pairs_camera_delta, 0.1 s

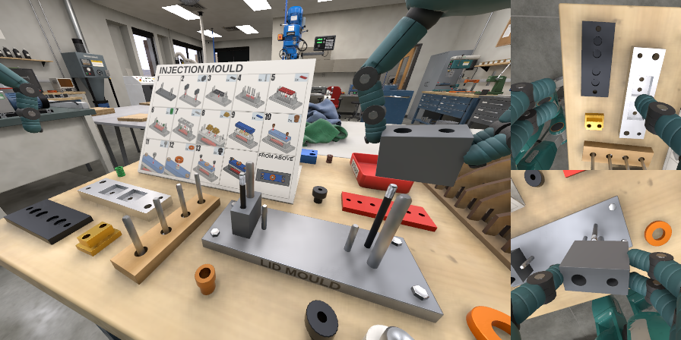R 150 -32 154, -1 88 47, 80 29 -53, 51, tips 0 -34 145, 12 34 146, -12 34 146. L -366 -54 229, 0 89 45, 35 -42 84, 69, tips 0 44 145, 12 -43 147, -12 -43 147. Base. Head 2 27. Camera 1070, 0 -89 -45

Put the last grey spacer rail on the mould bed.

R: position x=-2 y=+2 z=-6 rotation rx=-0.2 ry=-14.5 rz=-7.6 grip=-15 thumb thumb_x=+0 thumb_y=+30 thumb_z=-10 index index_x=+0 index_y=-24 index_z=-6 middle middle_x=+0 middle_y=-24 middle_z=-6 | L: position x=+0 y=+0 z=+0 grip=+1 thumb thumb_x=+0 thumb_y=+1 thumb_z=+0 middle middle_x=+0 middle_y=+0 middle_z=+0 | base forward=+0 left=+0 turn_left=+0.0
